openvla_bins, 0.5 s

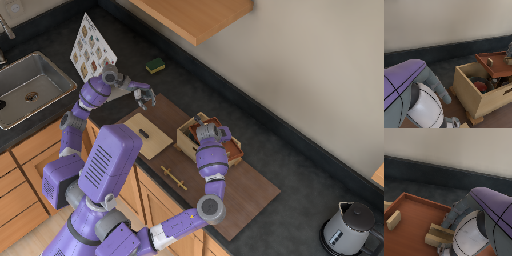R 102 48 1734, -22 37 90, 89 -30 34, 21, tips 15 30 124, 23 65 125, 6 66 125, -10 42 56. L -193 -101 1803, 32 88 34, -83 44 -35, 14, tips 15 -26 124, 15 -67 126, 6 -43 74, -10 -40 66. Base. Camera 1596, 1 -61 -79

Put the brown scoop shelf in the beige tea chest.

109 101 149 127 91 87 16 128 128 128 128 128 128 128 128 128 128 128 128 128 128 128 128 128 128 37 128 128 128 128 128 128 128 128 128 128 128 128 128 128 128
